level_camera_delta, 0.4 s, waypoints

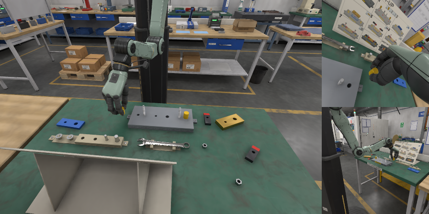R -173 422 514, -1 100 -1, -35 -1 -94, 15, tips 19 37 148, 31 70 151, 8 72 149, -13 51 68. Base. Camera 1367, 0 62 78, 100 0 0

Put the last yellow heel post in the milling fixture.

R560504538501500499485t501509498i498493498m500498499r500500500
